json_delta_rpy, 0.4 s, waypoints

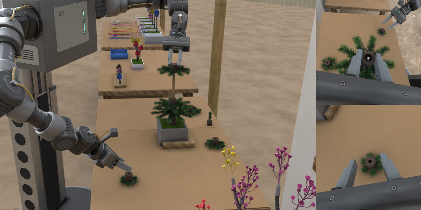R 474 -223 79, 42 61 -67, 82 -57 0, 50. L 505 161 353, 19 -72 -67, -97 -26 0, 26. Base. Camera 1038 -1239 808, -36 84 -39, 92 40 2

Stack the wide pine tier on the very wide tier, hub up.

{"right": {"position": {"x": 0.1, "y": 0.0, "z": -0.1}}, "left": {"position": {"x": 0.0, "y": 0.6, "z": -73.0}, "rotation": {"roll": 0.0, "pitch": -0.1, "yaw": 0.1}, "grip": 0.00}, "base": {"forward": 0.1, "left": 0.0, "turn_left": 0.0}}
